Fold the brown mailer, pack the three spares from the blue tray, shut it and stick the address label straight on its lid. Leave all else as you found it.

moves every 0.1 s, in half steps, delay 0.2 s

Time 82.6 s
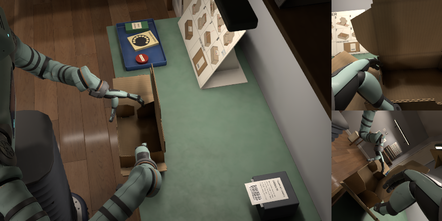C548 R479788450508591540487461591038t512513605i518563605m503563605e425768366 L461808517533576444412504453081t513524595i520396594m502394595e376806577

R506548442527498515500t501494500i500507500m500507500e476562520
R504556456523498512500t500496500e483566532
R500538476513500507500e491542525
hold
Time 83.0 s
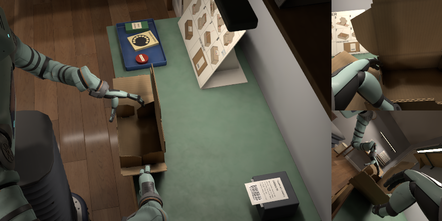C548 R480795435498581559492441580048t513509605i518569605m503569605e418778366 L461808517533576444412504453081t513524595i520396594m502394595e376806577

R498502502
hold
hold
R499508528e506524523
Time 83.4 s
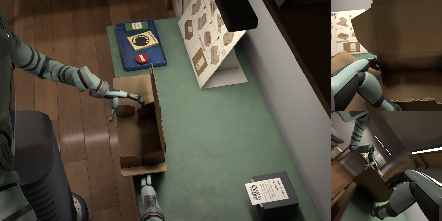C548 R480801432496577564494436576055t513505605i518573605m503573605e416783369 L461808517533576444412504453081t513524595i520396594m502394595e376806577

R499514552e508536537
R496500560498498500500
R492482558
R490474555500498500500
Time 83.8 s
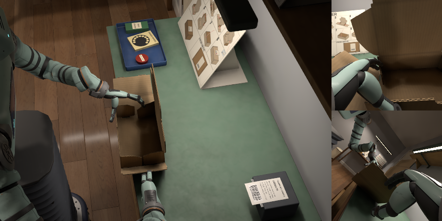C548 R480803439495577564494436577055t513505605i518573605m503573605e417787373 L461808517533576445412504453081t513524595i520396594m502395595e376806577

R490470555500498500500
R490470555498496500500
R490472555
R492480556494498499500
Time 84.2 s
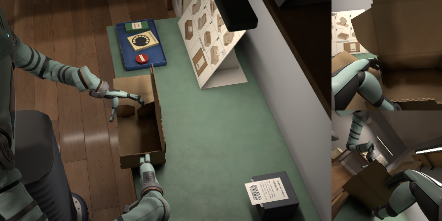C548 R479797452494578563493437577055t513505605i518573605m503573605e420788377 L461808517533576445412504453081t513524595i520396594m502395595e376806577

R491490553490500499500
R491496551488500499500
R491500551486500497500
R491506549482500496500i500502500
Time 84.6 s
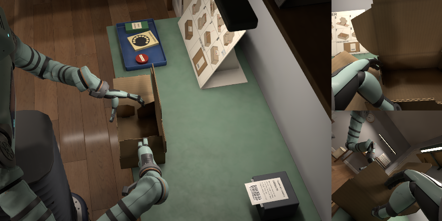C548 R477795463494581558491441581055t513505605i518572605m503573605e425788381 L461808517533576445412504453081t513524595i520396594m502395595e376806577

R491510545478500498500i500503500
R492518537474500497500
R495526526470500497500i500504500
R496534516468500497500
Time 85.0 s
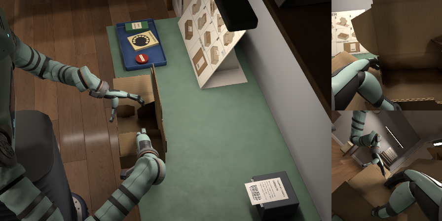C548 R476797473495589546490454588055t512505605i517572605m503573605e430786385 L461808517533576445412504453081t513524595i520396594m502394595e376806577

R499538508472500495500i500501500
R500540498476500496500i500499500
R499542492480500498500t500502500i500498500m500497500
R501528494486500499500t500503500i500499500m500499500
